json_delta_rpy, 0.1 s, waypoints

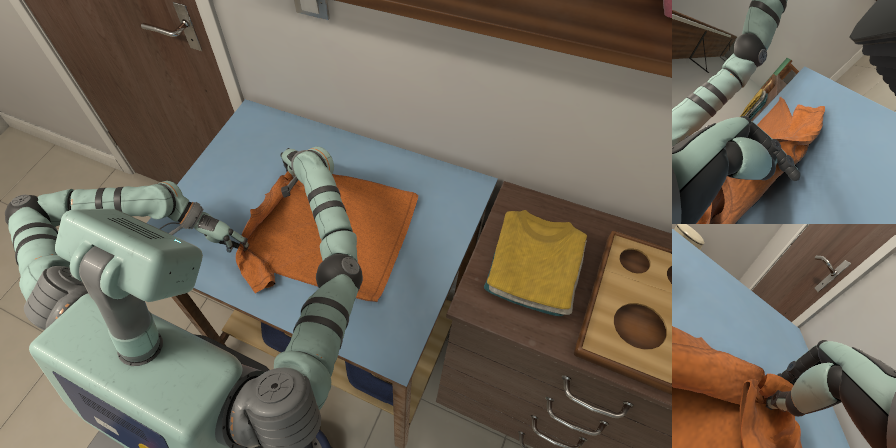R 673 121 30, 12 18 -98, 52 83 21, 0, tips 11 29 106, 18 41 105, 3 44 107. L 412 135 32, 5 -28 -96, -16 95 -28, 0, tips 10 -63 89, 16 -28 98, 3 -63 106. Base. Camera -14 -481 1125, 45 32 -83, 46 -88 -10

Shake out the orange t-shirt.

{"right": {"position": {"x": 1.1, "y": 0.2, "z": 0.1}, "grip": 0.00, "thumb": {"thumb_x": 6.6, "thumb_y": 40.4, "thumb_z": -23.6}, "index": {"index_x": -5.1, "index_y": -25.5, "index_z": -16.5}, "middle": {"middle_x": 1.1, "middle_y": -17.1, "middle_z": -10.4}}, "left": {"position": {"x": -0.5, "y": -1.0, "z": -0.2}, "rotation": {"roll": -0.8, "pitch": -0.1, "yaw": 0.0}, "grip": 0.01, "thumb": {"thumb_x": 8.1, "thumb_y": -7.3, "thumb_z": -6.5}, "index": {"index_x": -1.3, "index_y": 5.7, "index_z": -3.9}, "middle": {"middle_x": 0.5, "middle_y": 5.8, "middle_z": -1.2}}, "base": {"forward": -0.2, "left": 0.1, "turn_left": 0.0}}
